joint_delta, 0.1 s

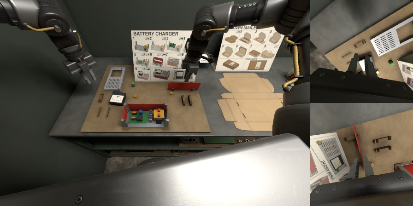R joints 116 32 -124 99 -67 18 -105, 549 -284 119, 1 0 -100, -98 19 -1, 16. L joints 120 20 -128 87 -65 30 10, 589 230 166, 0 0 -100, 59 -81 0, 21. Torso joints 719. Base. Head -11 55. Camera 121 -14 544, 56 -11 -82, -19 -98 0

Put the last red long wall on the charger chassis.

R470497496491515482497500 L499499500498500501499500 B500500500
